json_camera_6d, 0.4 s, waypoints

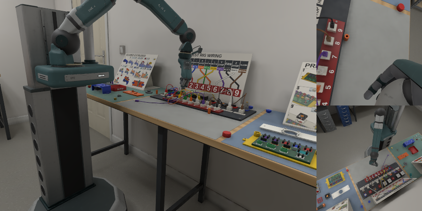R 123 -107 999, -19 60 78, 9 80 -59, 9, tips 15 29 124, 15 64 125, 6 43 74. Base. Camera 297, 3 -96 -27
{"arm": {"position": [0.123, -0.107, 0.999], "rotation": [0.978, 0.039, 0.204, 0.092, 0.799, -0.594], "gripper": 0.009, "thumb": [0.015, 0.029, 0.124], "index": [0.015, 0.064, 0.125], "middle": [0.006, 0.043, 0.074]}, "base": [0.000, 0.000, 0.000]}

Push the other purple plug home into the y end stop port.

{"arm": {"position": [-0.003, -0.133, 1.061], "rotation": [0.830, 0.516, 0.213, -0.201, 0.633, -0.748], "gripper": 0.010, "thumb": [0.015, 0.029, 0.124], "index": [0.015, 0.064, 0.125], "middle": [0.006, 0.044, 0.074]}, "base": [0.000, 0.000, 0.000]}
